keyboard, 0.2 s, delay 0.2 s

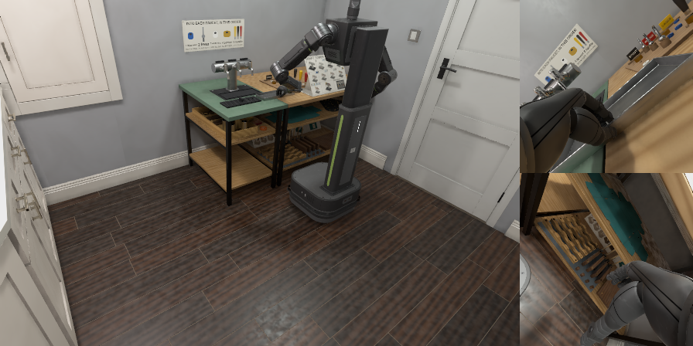R 719 914 2205, 19 98 5, -68 10 73, 81, tips 13 -10 103, 18 89 104, 3 90 105, -11 90 102, -24 88 86. L 190 735 2211, -30 88 36, 54 47 -70, 0, tips 13 -33 104, 19 -44 105, 4 -44 106, -10 -46 103, -23 -41 92. Base. Camera 1515, 3 55 84, 100 -5 0

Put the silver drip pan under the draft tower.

L> r10 thumb 0 -2 -2 index 0 1 -1 middle 0 1 -1 ring 0 1 0
